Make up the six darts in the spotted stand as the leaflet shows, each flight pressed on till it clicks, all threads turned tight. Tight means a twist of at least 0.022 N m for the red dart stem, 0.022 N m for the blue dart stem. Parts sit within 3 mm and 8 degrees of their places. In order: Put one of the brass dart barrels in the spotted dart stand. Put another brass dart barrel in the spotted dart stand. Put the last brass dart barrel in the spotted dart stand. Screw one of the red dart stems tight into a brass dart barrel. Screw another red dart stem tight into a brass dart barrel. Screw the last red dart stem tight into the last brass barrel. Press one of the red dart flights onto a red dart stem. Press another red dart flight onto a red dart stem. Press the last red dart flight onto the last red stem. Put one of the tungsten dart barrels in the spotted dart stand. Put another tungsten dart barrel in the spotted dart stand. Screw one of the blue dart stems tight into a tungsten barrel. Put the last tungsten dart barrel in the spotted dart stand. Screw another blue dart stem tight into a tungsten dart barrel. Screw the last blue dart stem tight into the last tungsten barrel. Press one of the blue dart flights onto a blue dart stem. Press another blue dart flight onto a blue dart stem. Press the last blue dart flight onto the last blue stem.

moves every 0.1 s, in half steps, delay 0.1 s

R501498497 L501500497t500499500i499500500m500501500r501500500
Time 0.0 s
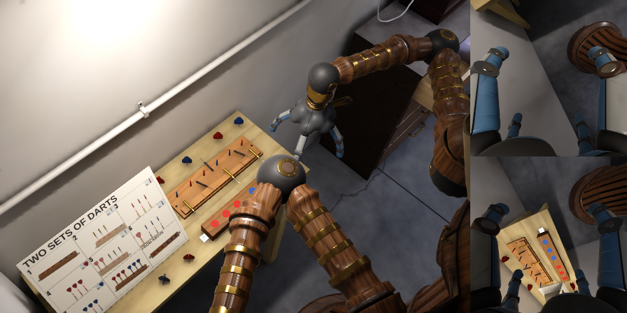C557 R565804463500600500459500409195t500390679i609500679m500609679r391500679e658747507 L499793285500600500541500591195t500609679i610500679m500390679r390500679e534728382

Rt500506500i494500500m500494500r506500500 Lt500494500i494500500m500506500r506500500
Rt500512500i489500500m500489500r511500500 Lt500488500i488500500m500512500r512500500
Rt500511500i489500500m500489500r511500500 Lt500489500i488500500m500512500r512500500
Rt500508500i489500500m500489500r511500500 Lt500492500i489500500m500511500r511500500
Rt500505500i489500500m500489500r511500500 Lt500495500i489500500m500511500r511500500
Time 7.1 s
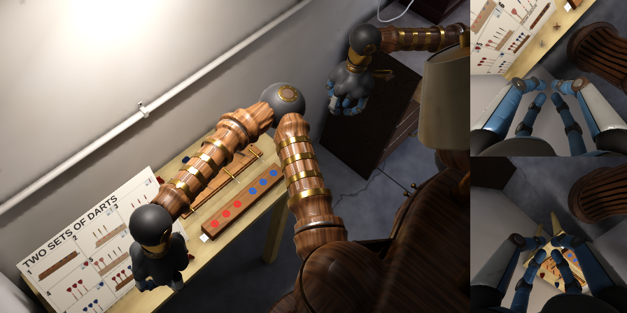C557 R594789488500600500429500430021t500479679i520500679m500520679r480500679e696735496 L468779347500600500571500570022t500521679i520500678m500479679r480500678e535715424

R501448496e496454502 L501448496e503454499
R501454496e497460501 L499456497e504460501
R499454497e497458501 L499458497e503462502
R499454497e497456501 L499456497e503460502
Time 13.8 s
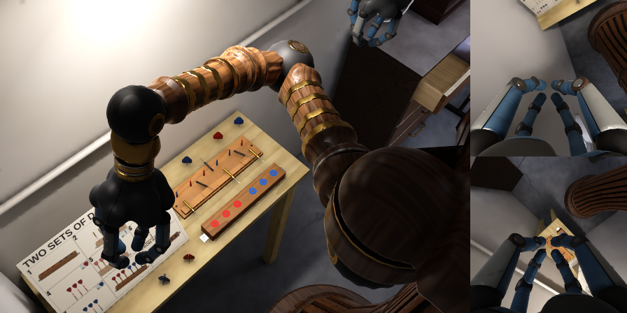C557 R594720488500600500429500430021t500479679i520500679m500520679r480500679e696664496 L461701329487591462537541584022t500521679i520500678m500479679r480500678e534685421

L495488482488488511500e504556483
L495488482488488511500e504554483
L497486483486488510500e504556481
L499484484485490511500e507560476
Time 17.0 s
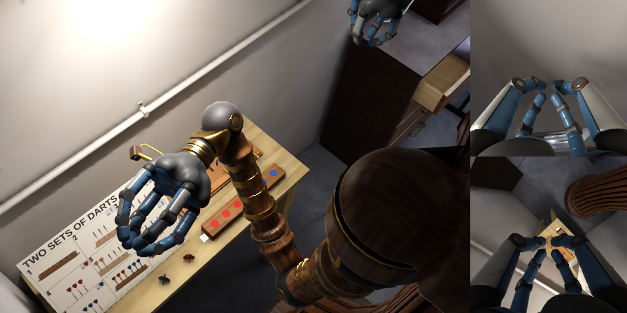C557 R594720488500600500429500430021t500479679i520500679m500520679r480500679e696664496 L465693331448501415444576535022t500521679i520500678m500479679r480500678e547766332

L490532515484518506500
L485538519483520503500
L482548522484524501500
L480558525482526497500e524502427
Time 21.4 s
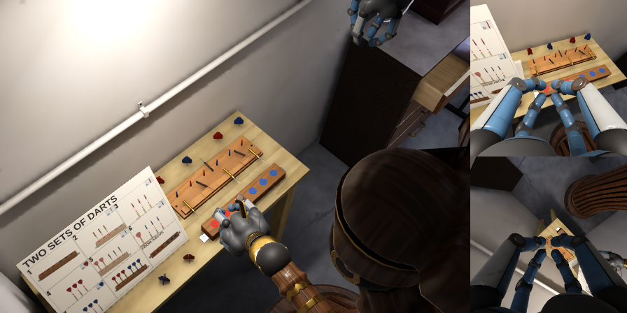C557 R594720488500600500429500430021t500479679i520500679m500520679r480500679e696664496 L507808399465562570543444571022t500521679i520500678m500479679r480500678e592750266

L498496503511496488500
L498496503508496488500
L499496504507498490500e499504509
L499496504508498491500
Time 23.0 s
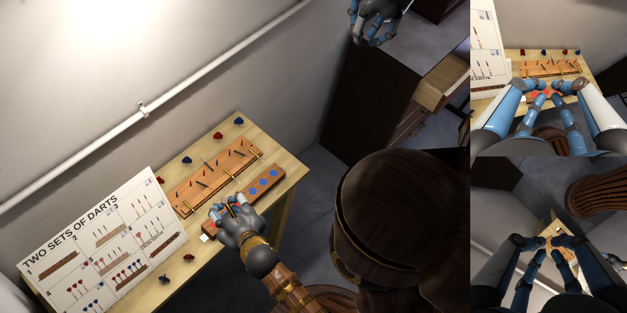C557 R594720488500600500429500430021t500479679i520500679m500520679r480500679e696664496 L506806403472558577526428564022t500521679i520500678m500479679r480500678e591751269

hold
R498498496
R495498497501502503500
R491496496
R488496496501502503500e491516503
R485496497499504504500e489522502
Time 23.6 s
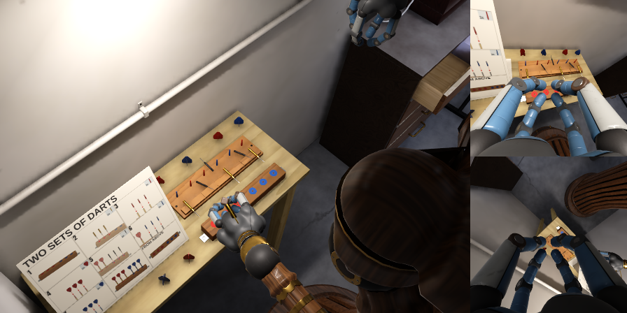C557 R592720488499600500428499430021t500479679i520500679m500520679r480500679e695665497 L506805403472558577526428564022t500521679i520500678m500479679r480500678e591751269

R483496496499506504500e493520503
R481494496501506506500e491522503
R478494497500506507500e489528502
R475494497499506509500e487532501
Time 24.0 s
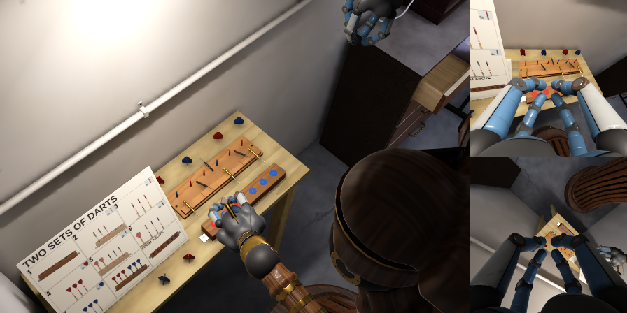C557 R588719488495600500425496434021t500479679i520500679m500520679r480500679e692670497 L506805403472558577526428564022t500521679i520500678m500479679r480500678e591751269

R473494496499508509500e484532501
R471492497500510510500e482532502
R468492497499510512500e483536500
R466492496498510510500e480540501
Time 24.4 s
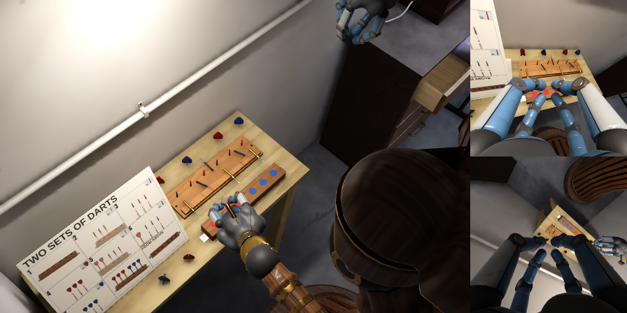C557 R582718489488599500422490439021t500479679i520500679m500520679r480500679e689678498 L506806403472558577526428564022t500521679i520500678m500479679r480500678e591751269

R466490496496512512500e477544498
R463490497496514512500e477546498
R463490497496516512500e472546498
R462492495494516513500e473546496
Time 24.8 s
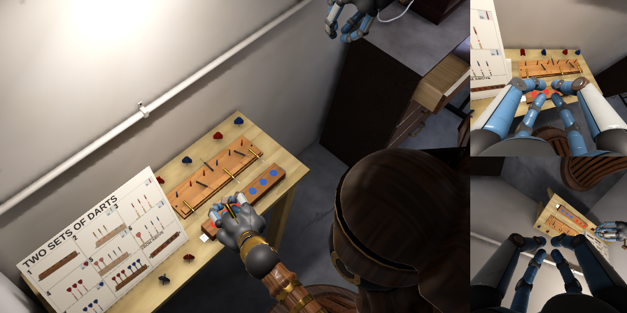C557 R573716489479598498417481447021t500479679i520500679m500520679r480500679e683687498 L506805403472558577526428564022t500521679i520500678m500479679r480500678e591751269

R462492495493516514500e471552492
R463490497493516514500e468556490
R463490497491518513500e466556489
R463492497491520513500e463556487
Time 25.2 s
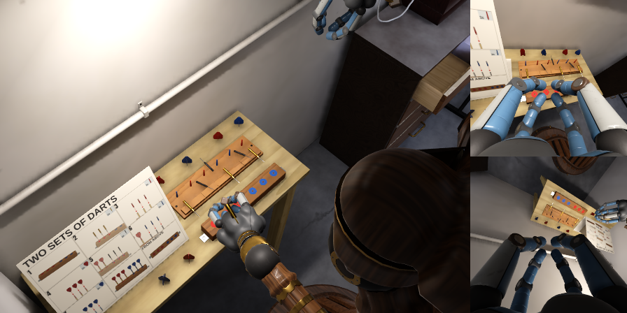C557 R565714489469595496414470459021t500479679i520500679m500520679r480500679e676699496 L506806403472558577526428564022t500521679i520500678m500479679r480500678e591751269

R462494495489522512500e464558485
R463494497488522514500e462558481
R465496498486522513500e464560478
R468498497484524513500e462560474
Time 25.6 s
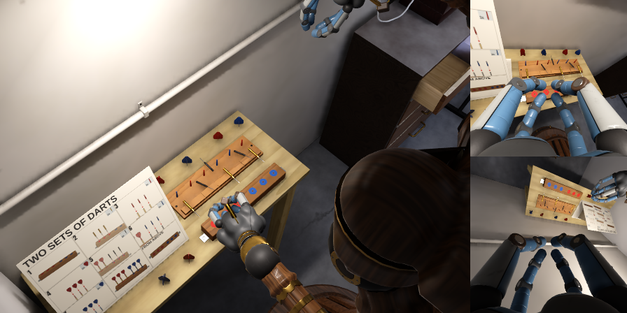C557 R556713489459591493412459477021t500479679i520500679m500520679r480500679e668711492 L506806403472558577526428564022t500521679i520500678m500479679r480500678e591751269

R469500496482524512500e462560471
R471504497480524511500e460560467
R471506497482526509500e459560464
R472510498480526508500e461558461
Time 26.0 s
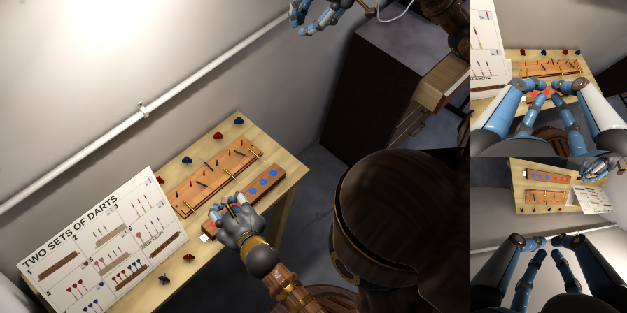C557 R548714490449585488414449503021t500479679i520500679m500520679r480500679e659724485 L506805403472558577526428564022t500521679i520500678m500479679r480500678e591751269

R475514495477526508500e462558457
R477518494475528507500e463558452
R480522494475528505500e461554451
R483526493473526503500e463552448
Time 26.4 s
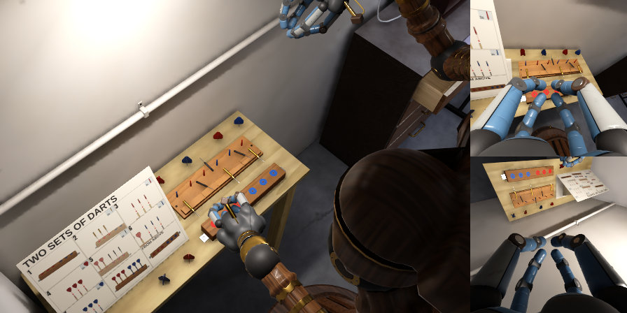C557 R543717489442580484419447527021t500479679i520500679m500520679r480500679e651737475 L506806403472558577526428564022t500521679i520500678m500479679r480500678e591751269

R484532491472528502500e466550444
R485536490471528499500e465548442
R485540490470528498500e466546440
R487546486468530497500e468544437
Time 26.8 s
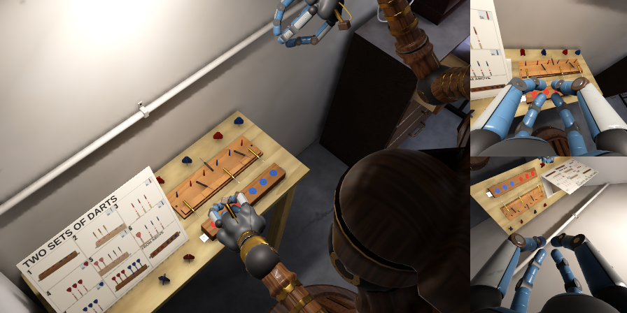C557 R540724488438575479428456554021t500479679i520500679m500520679r480500679e643748463 L506805403472558577526428564022t500521679i520500678m500479679r480500678e591751269

R489552485466532493500e471542433
R487558484462534491500e469538432
R484564481458540488500e470534431
R482570480455544484500e470532431
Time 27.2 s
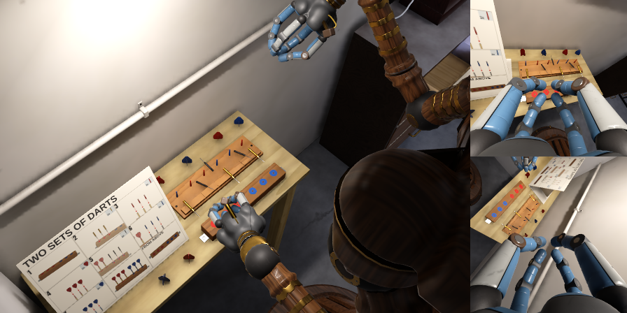C557 R536737485435572474444479580021t500479679i520500679m500520679r480500679e637757447 L506806403472558577526428564022t500521679i520500678m500479679r480500678e591751269

R482574480454546478500e472526435
R484574481455548476500e475520441
R485572483458546476500e480516447
R486570481461544475500e485514455
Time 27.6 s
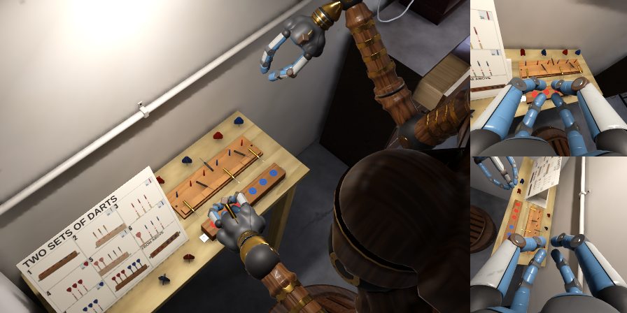C557 R532753482437572471476518595021t500479679i520500679m500520679r480500679e631761434 L506806403472558577526428564022t500521679i520500678m500479679r480500678e591751269

R488568482465544473500e487512459
R491568482468542473500e489510463
R496568478469540474500e493508464
R499568477469540474500e496508463
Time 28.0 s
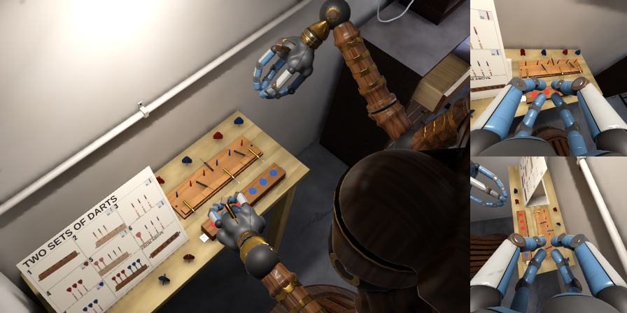C557 R530769478442576470513545588021t500479679i520500679m500520679r480500679e629764426 L506806403472558577526428564022t500521679i520500678m500479679r480500678e591751269

R503568475472540473500e497508466
R505568475473538472500e500508468
R510568475475536473500e502506470
R514566473477536474500e504504469
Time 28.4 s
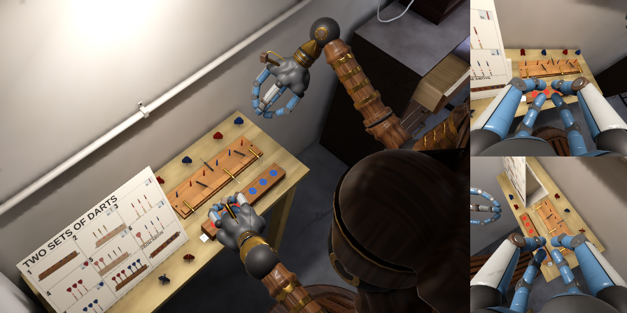C557 R531785473449580469547557567021t500479679i520500679m500520679r480500679e629765419 L506806403472558577526428564022t500521679i520500678m500479679r480500678e591751269

R517564473479534474500e506506470
R520562475482532473500
R523560474484532474500
R524558475485530475500
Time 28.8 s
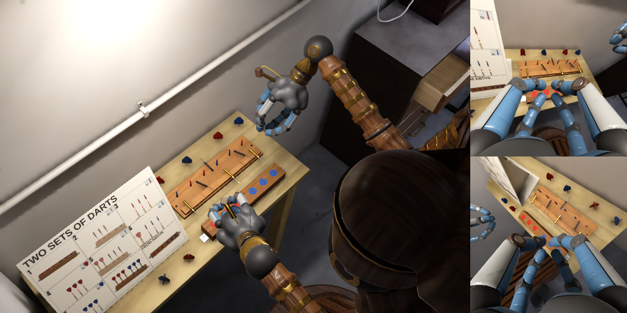C557 R534800467457584467573554542021t500479679i520500679m500520679r480500679e630766413 L506806403472558577526428564022t500521679i520500678m500479679r480500678e591752269

R524556475487528476500
R525552478487528476500
R526548479489526478500
R526544479490524479500
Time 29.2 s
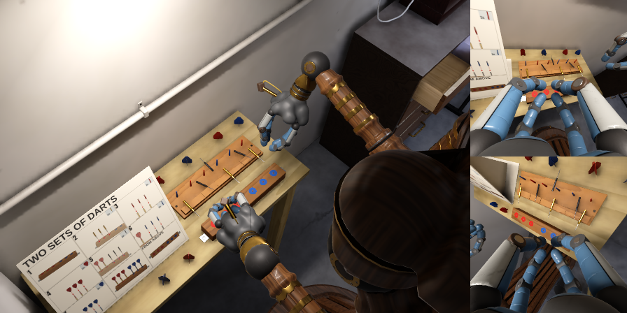C557 R541813462466588466590541516021t500479679i520500679m500520679r480500679e633767408 L506806403472558577526428564022t500521679i520500678m500479679r480500678e591752269

R526540479494522481500
R527538482495520482500
R526534484494518484500
R524530487494516484500
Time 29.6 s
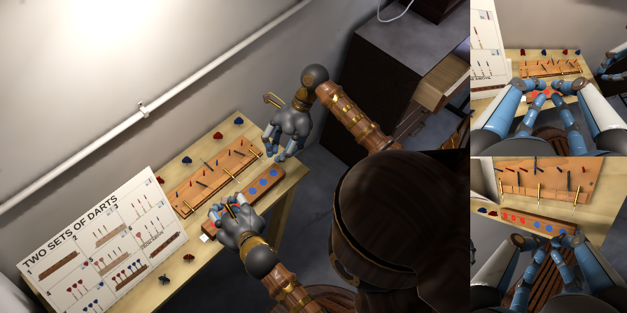C557 R546821459472590466595530501021t500479679i520500679m500520679r480500679e635767405 L506806403472558577526428564022t500521679i520500678m500479679r480500678e591752269

R522528489496514485500
R520522489498512489500
R517518490500510490500
R516516491498508492500e509500501
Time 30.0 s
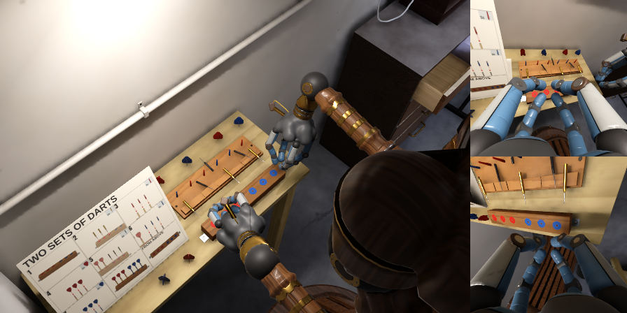C557 R550827456477591466597520490021t500479679i520500679m500520679r480500679e636767403 L506806403472558577526428564022t500521679i520500678m500479679r480500678e591752269

R512512494497508493500
R511510495499506494500
R508508496501504496500
hold
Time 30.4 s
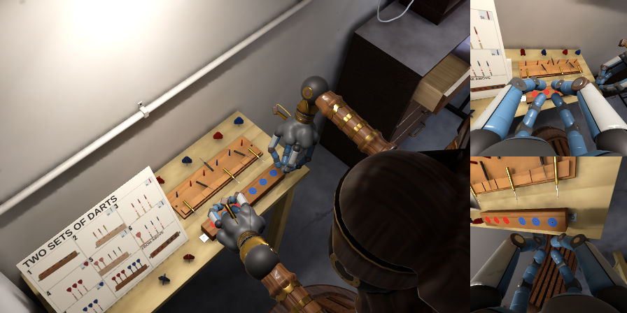C557 R552830455480592466598516485021t500479679i520500679m500520679r480500679e637767403 L506806403472558577526428564022t500521679i520500678m500479679r480500678e591752269

R503500499
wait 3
R501498498
hold
R503498499
hold
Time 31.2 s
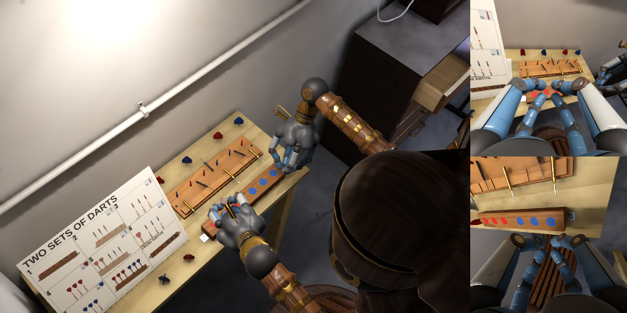C557 R553830455481592467598515485021t500479679i520500679m500520679r480500679e637767403 L506806403472558577526428564022t500521679i520500678m500479679r480500678e591752269

hold
hold
L492508509493498495500
L479518520484498491500
L464530531473496486500
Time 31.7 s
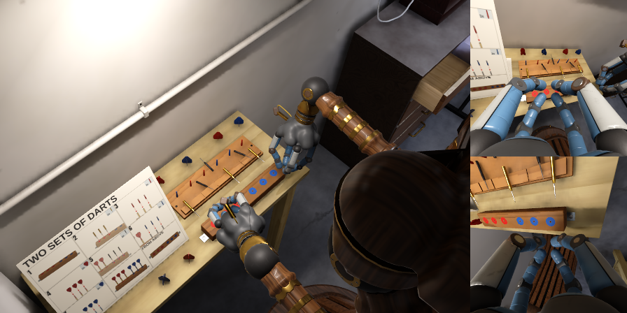C557 R553830455480592467598515485021t500479679i520500679m500520679r480500679e637767403 L504807404473561575524429566022t500521679i520500678m500479679r480500678e589754275

L453540540465494480500
L445542544460494480500
L446540543460492480500
L450538541459492482500
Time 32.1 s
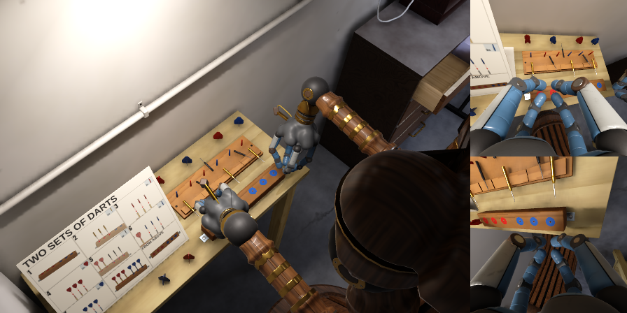C557 R553830456481592467598515485021t500479679i520500679m500520679r480500679e637767403 L494817413480581555513446583022t500521679i520500678m500479679r480500678e573765298

L452538542461492483500
L452538542461492483500
L453538540463492484500
L453538540463492484500
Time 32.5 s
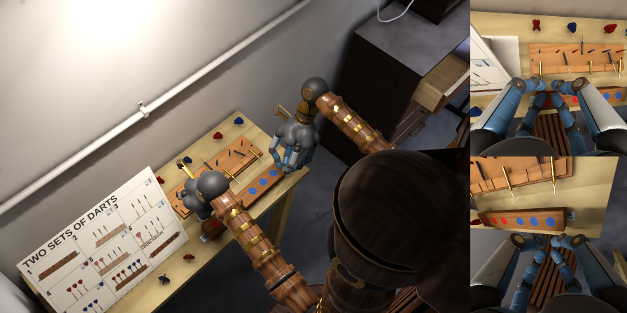C557 R553830455481592467598515485021t500479679i520500679m500520679r480500679e638767402 L483827422488595528502472596022t500521679i520500678m500479679r480500678e550767321

L457542538464494485500
L460542533469494488500
L477534518483496493500
L494524505
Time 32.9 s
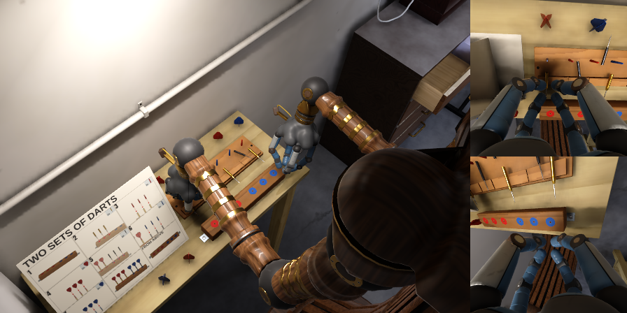C557 R552830456481592467598515485021t500479679i520500679m500520679r480500679e638767402 L474837429497600503496497600022t500521679i520500678m500479679r480500678e533762340

L502512497
L503502495
hold
L500500500500500500500
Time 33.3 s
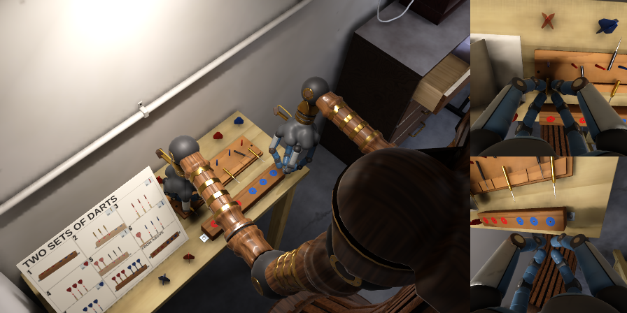C557 R553830455480592467598515485021t500479679i520500679m500520679r480500679e638767402 L474839429498600503496497600022t500521679i520500678m500479679r480500678e533762340

hold
hold
hold
hold
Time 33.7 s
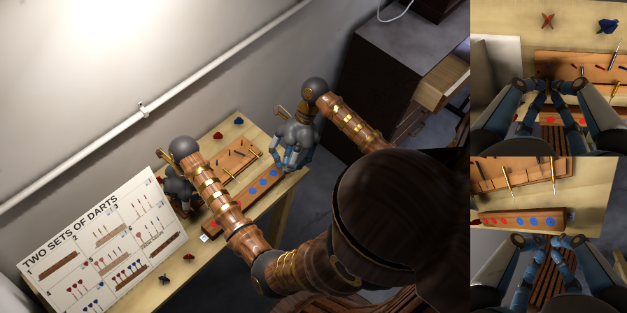C557 R553830456481592467598515485021t500479679i520500679m500520679r480500679e638767402 L474839429498600502496497600022t500521679i520500678m500479679r480500678e533762340

L504496498
hold
L503498499
hold
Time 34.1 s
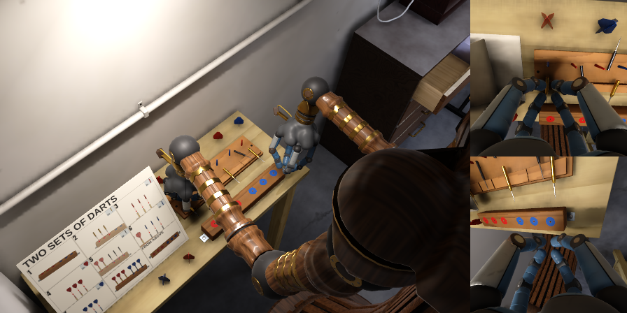C557 R553830455480592467598515485021t500479679i520500679m500520679r480500679e638767402 L474839429498600503496497600022t500521679i520500678m500479679r480500678e533762340

hold
hold
L499510494502506504500
L498522492504512508500
L500528493
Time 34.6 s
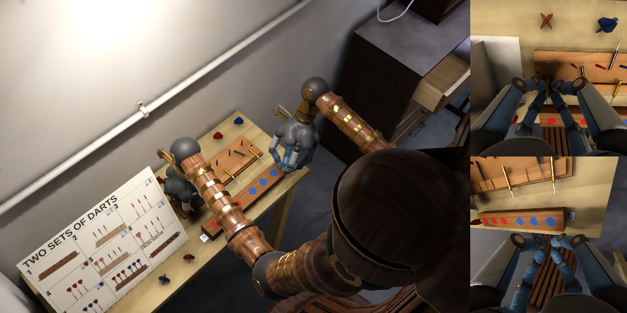C557 R553830455480592467598515485021t500479679i520500679m500520679r480500679e638767402 L474842429495600504500496600022t500521679i520500678m500479679r480500678e534763338

L499526497
L498522499
L500516500
L500508500
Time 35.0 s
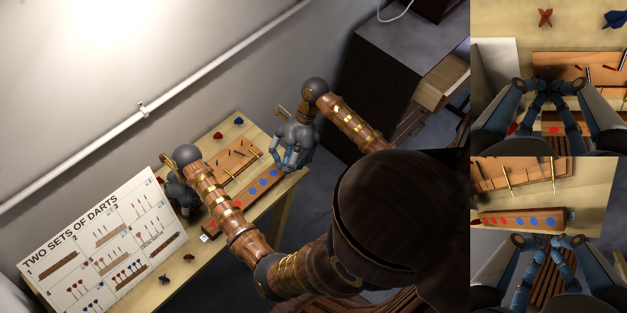C557 R553830455480592467598515485021t500479679i520500679m500520679r480500679e638767402 L474846429495600504501496600021t500521679i520500678m500480678r480500678e534763339

Lm500500501r500500501
hold
hold
Lt500496500i498500501m500502501r501500501
Lt500494500i496500501m500504501r504500501
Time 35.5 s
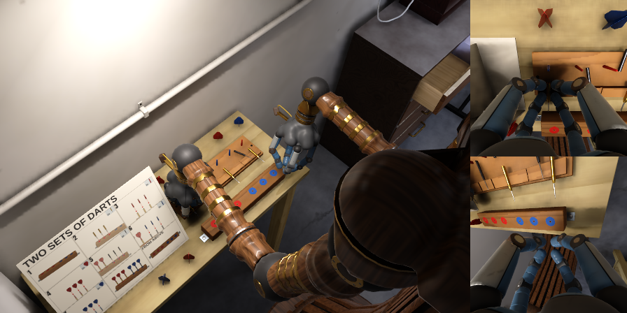C557 R553830455480592467598515485021t500479679i520500679m500520679r480500679e638767402 L474846429495600504501496600020t500521679i520500678m500481678r481500678e534763339

Lt500494499i495500500m500504500r504500500
Lt500494499i494500499m500505500r505500500
Lt500495500i494500499m500505500r505500500
Lt500496501i495500500
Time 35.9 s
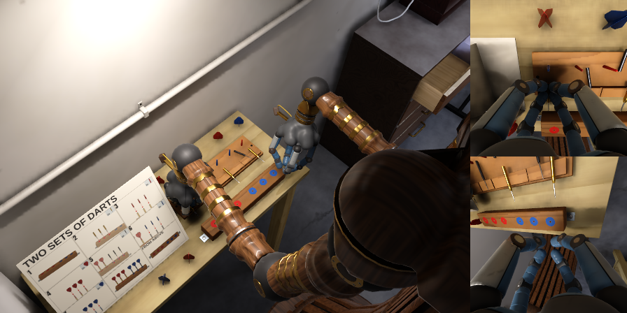C557 R553830455480592467598515485021t500479679i520500679m500520679r480500679e638767402 L474846429495600504501496600007t500513679i515500679m500486678r486500678e534763339

Lt500501500i495500500m500505500r505500500
Li499500499m500506499r506500499
Lm500506499r506500499
Lt500496498i494500497m500505497r505500497
